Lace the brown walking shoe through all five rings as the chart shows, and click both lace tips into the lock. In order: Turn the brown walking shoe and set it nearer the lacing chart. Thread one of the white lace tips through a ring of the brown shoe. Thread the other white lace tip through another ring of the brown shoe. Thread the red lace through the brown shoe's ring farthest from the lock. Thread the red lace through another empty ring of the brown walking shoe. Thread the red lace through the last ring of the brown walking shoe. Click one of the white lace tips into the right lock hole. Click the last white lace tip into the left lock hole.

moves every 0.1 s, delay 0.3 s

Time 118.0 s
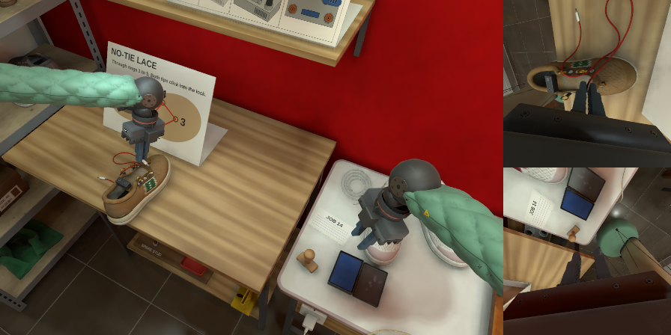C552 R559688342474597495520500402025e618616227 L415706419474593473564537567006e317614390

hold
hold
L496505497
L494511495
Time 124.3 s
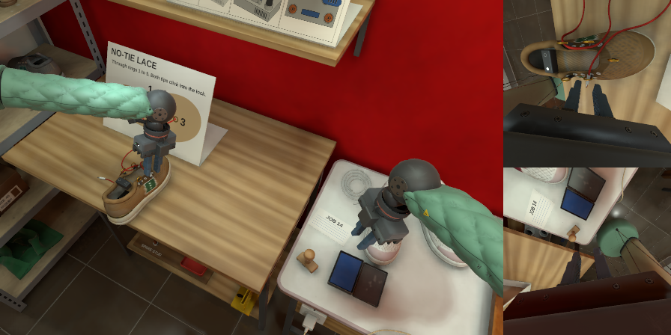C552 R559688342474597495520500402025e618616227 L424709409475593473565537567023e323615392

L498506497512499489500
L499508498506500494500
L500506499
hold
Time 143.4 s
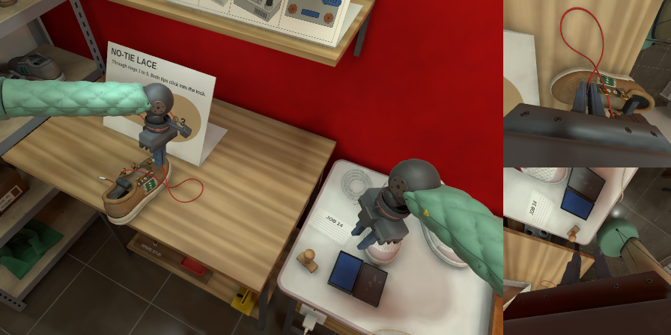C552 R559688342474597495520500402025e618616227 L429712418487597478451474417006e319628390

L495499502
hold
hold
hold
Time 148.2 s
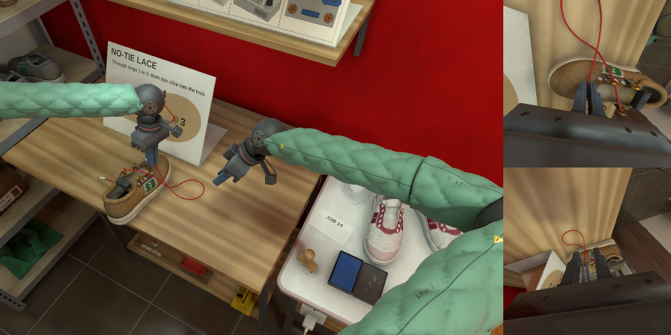C552 R472697395437578504466476409025e596616307 L422714421487596477451474417006e315628389

R450509530500509507500e465517538
R453517526501508506500
R461523518501505504500
R472526510
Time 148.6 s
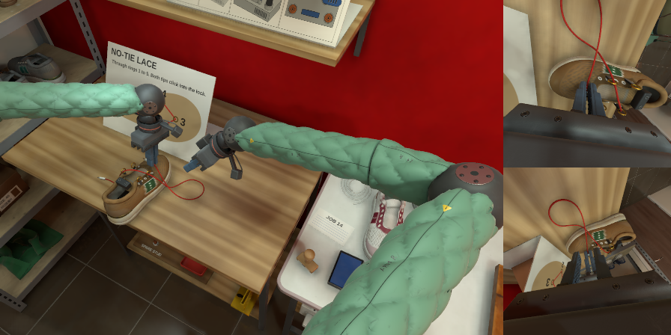C552 R451700408430570512456471415025e584619323 L422714421487597477451474417006e315628389

R483521504501501500500
R489514502
R495506501
hold
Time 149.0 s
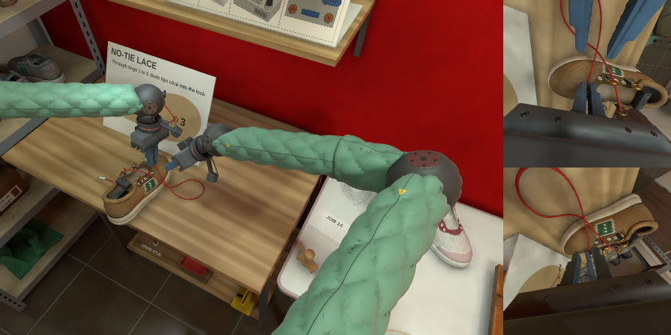C552 R436710415428567516453469418025e572625335 L421714421487596477451474417006e315628389

hold
hold
hold
hold
R502499498
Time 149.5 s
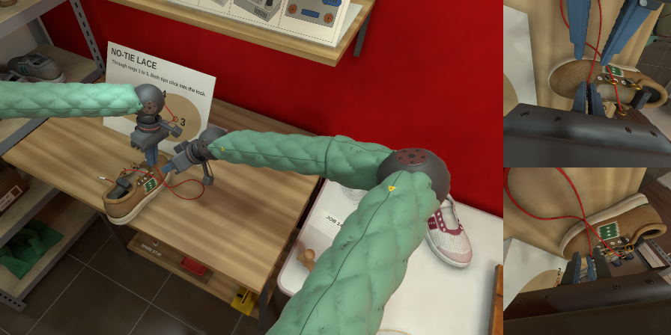C552 R434713416428567517452469418025e568626337 L421714421487597477451474417006e314628388

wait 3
R494503496
R488508495
R485512496
R486512500
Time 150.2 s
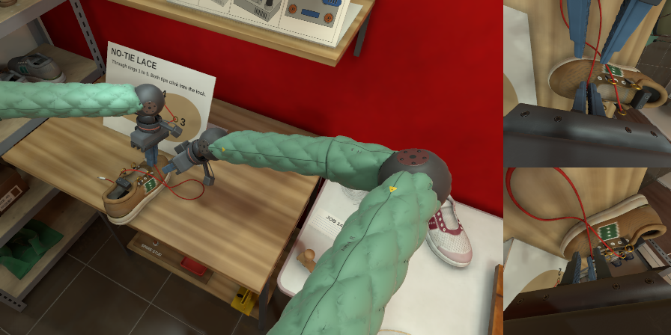C552 R435713416428567517452469418025e569626337 L421714421487597477451474417006e314628388

R488509500
R492505501
R497501500
R499500499
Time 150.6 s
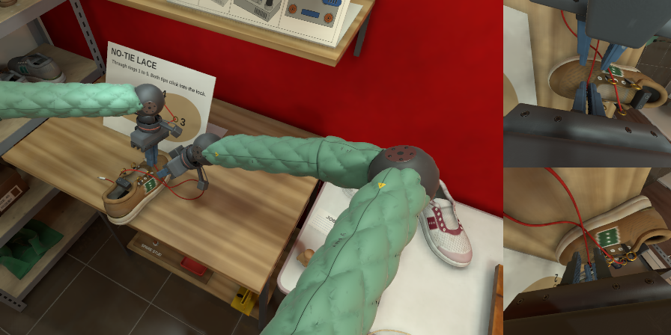C552 R429718415428567517452469418025e564628340 L421714421487597477451474417006e315628389

hold
R500498499500500500497
hold
hold
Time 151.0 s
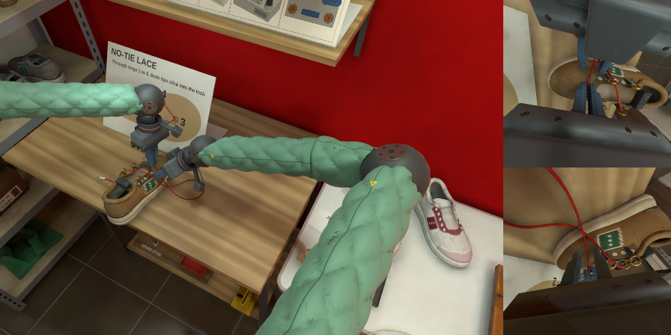C552 R427720415428567517452469418025e562629342 L421714421487597477451474417006e315628389

R500498498500500500497
hold
R500498498501500500497
hold
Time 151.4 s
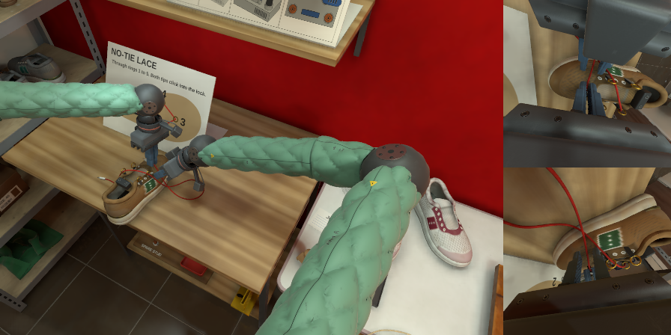C552 R427719416428567517452469418018e562629342 L421714421487597477451474417006e315628389

R501499499500500500497
hold
R500499499500500500497
hold
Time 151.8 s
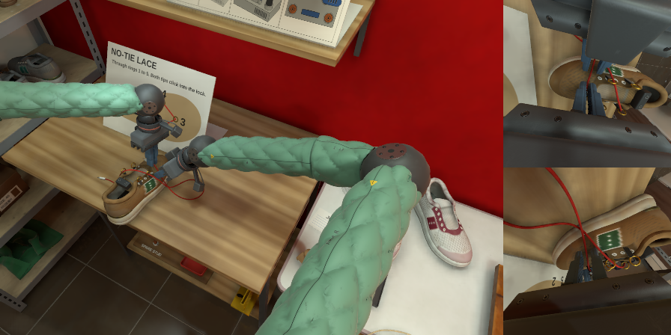C552 R427719415428567517452469418012e562628342 L421714421487597477451474417006e315628389

R500498498500500500497
hold
R501498499500500500497
R500498499
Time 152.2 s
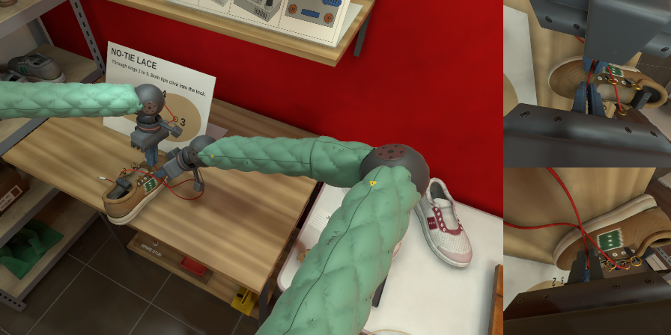C552 R427720415428567517452469418003e562629342 L421714421487597477451474417006e315628389

hold
hold
hold
R500498499501500500507 L501498499501500500517
hold
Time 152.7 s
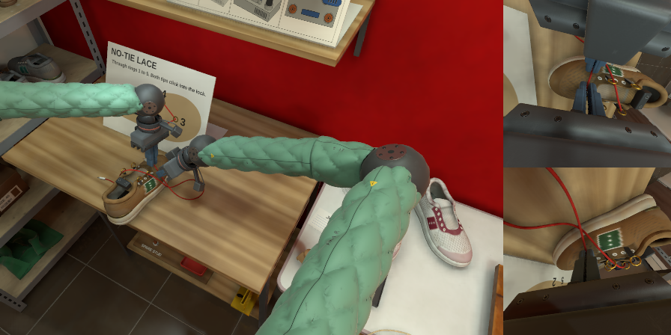C552 R427720415428567516452469418002e562629342 L421714421487597477451474417006e315628389

hold
hold
L500496500
L500492501
L497489504
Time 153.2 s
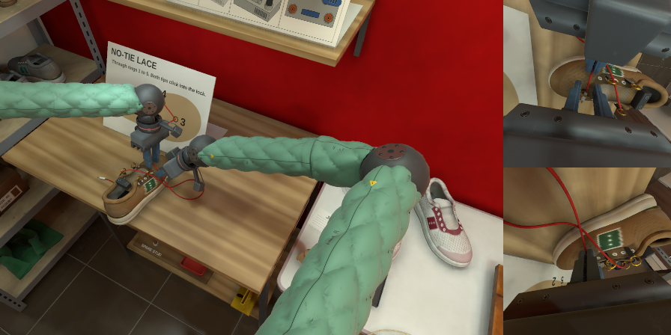C552 R427719416428567517452470418003e562629342 L422714421487597478451474417023e314628388

L491490507
L488494508
L488497507
L493498504
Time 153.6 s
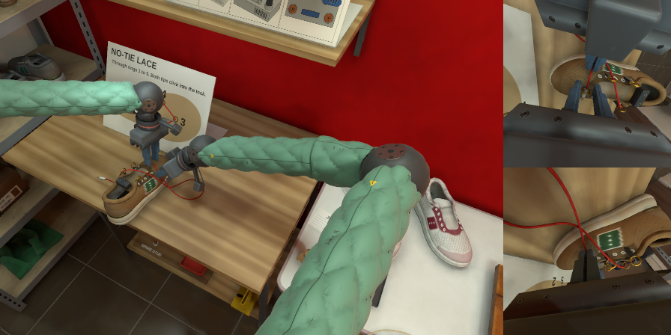C552 R427719416428567517452469418003e562629342 L421712422487597478451475417023e314627388

hold
hold
hold
hold
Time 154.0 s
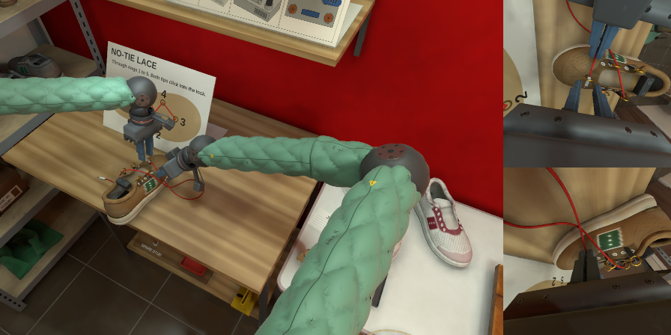C552 R427719416428567517452470418003e562629342 L416711425487597478451474417023e311627387

hold
L501498498
hold
hold
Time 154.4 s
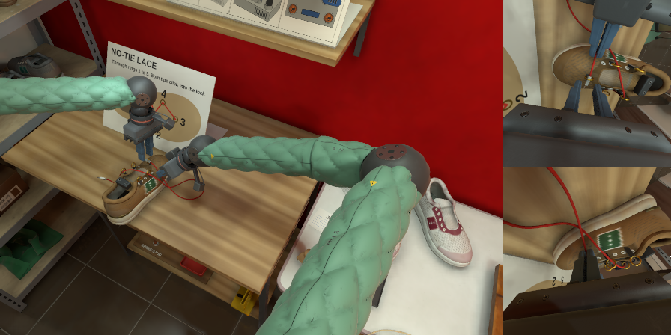C552 R427719416428567517452469418003e562629342 L416711425487597478451474417023e311627387

hold
L501499499
hold
hold
hold
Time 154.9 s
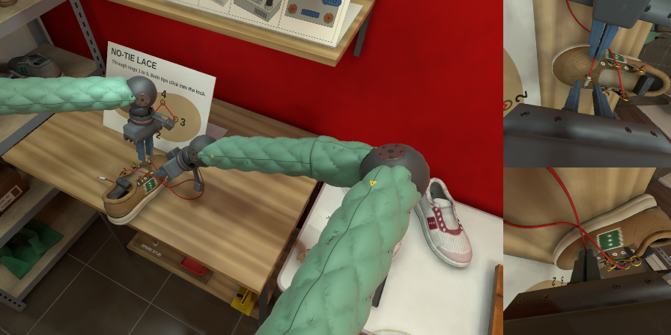C552 R427719416428567517452470418003e562629342 L417711425487597478451474417023e311627387

L500501499500506500500
L500504499500511500500
L500507498500510500500e510505504
L499508497500505500500e508505503
L499506497e508506503
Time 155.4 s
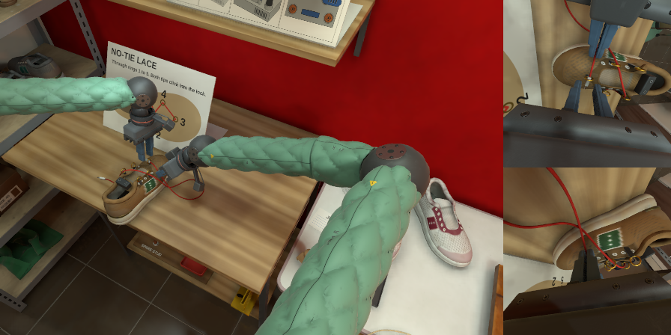C552 R427719415428567517452470418003e562629342 L416712425486597479446474420023e311627387

hold
hold
L501498499500500500497
hold
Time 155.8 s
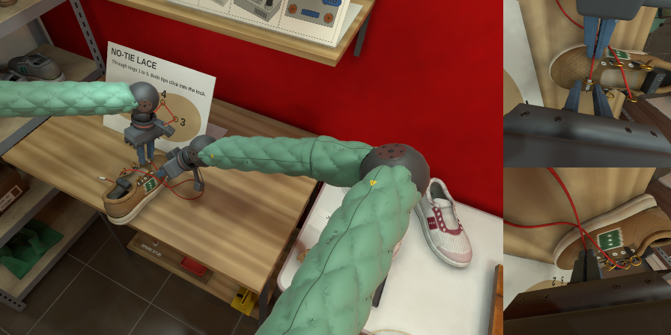C552 R427719416428567517452470418003e562629342 L416715425485597479441474423023e312627388

hold
L500498498500500500497
hold
L500498499501500500497
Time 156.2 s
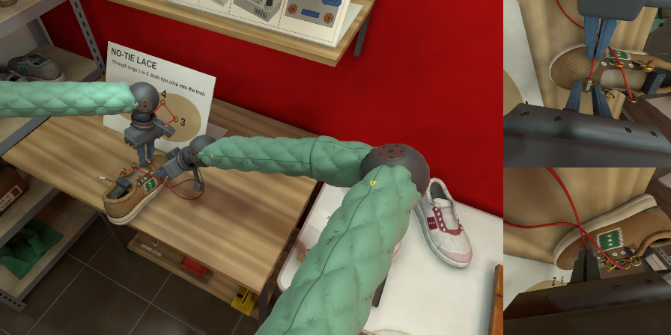C552 R427719416428567517452470418003e562629342 L416715425485597479441474424020e312628388

hold
L501498499500500500497
hold
L501499499500500501497
